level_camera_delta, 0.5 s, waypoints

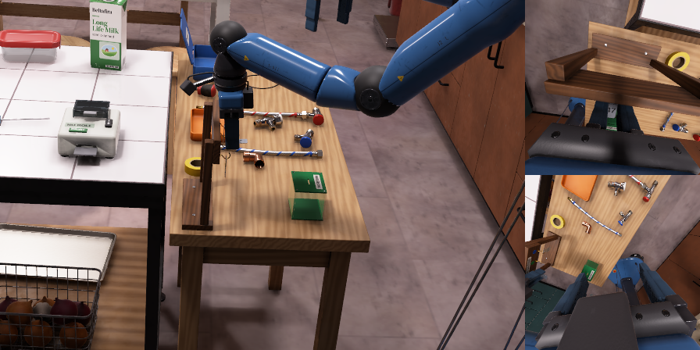R 203 637 1906, 0 100 0, 73 0 68, 94. L 7 826 1647, 10 100 1, -6 0 100, 20. Camera 1006, 4 48 88, 100 -9 0

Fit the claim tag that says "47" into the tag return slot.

R500500500 L503492500501500503494
